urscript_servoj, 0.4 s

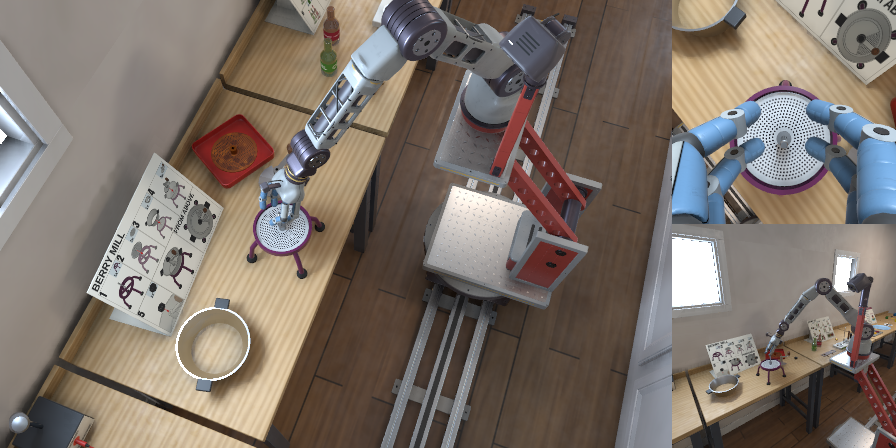R joints -49 40 103 0 8 87, 601 514 223, 33 37 -87, 77 -63 2, 37, tips 19 -27 147, 18 27 147, -18 27 147, -18 -26 147. Torso joints 596. Base. Camera 156 1130 1703, 17 -39 -91, -94 -35 -2
servoj([-0.8469, 0.6972, 1.7922, 0.0053, 0.1376, 1.5245])
rq_move(180)
set_thumb([0.019, -0.027, 0.147])
set_index([0.018, 0.027, 0.147])
set_middle([-0.018, 0.027, 0.147])
set_ring([-0.018, -0.026, 0.147])
set_torso([0.596])
set_base([0.000, 0.000, 0.0000])

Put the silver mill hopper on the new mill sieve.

servoj([-0.9073, 0.7799, 1.6652, 0.0164, 0.1196, 1.1149])
rq_move(179)
set_middle([-0.018, 0.026, 0.147])
set_base([0.000, 0.000, 0.0001])
